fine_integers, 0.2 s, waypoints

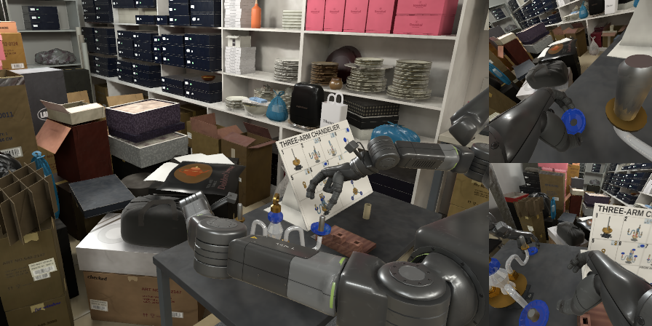R 540 -47 175, 1 50 -87, 100 -1 0, 65, tips 15 7 125, 24 86 125, 7 86 125, -10 40 66, -21 39 59. L 712 205 17, -8 -31 -95, -97 26 0, 49, tips 15 -14 124, 24 -77 125, 7 -78 125, -10 -40 63, -21 -39 57. Base. Camera -192 635 666, 81 -47 -36, -50 -87 1
54038,-4711,17461,-19373,-19207,-5220,6457,1457,658,12467,2402,8590,12538,663,8640,12506,-973,3981,6566,-2140,3881,5944,71198,20465,1737,17449,-22779,2937,4867,1500,-1367,12411,2395,-7682,12528,651,-7785,12485,-1003,-4005,6301,-2090,-3895,5680,0,0,0

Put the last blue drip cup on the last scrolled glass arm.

54031,-4689,17481,-19373,-19210,-5224,6458,1468,636,12468,2397,8557,12538,660,8724,12551,-976,3992,6520,-2125,3932,5925,71189,20465,1713,17447,-22765,2925,3391,1533,-2481,12259,2304,-7001,12453,648,-7099,12425,-1009,-4017,6072,-2004,-3924,5470,4,-11,-2
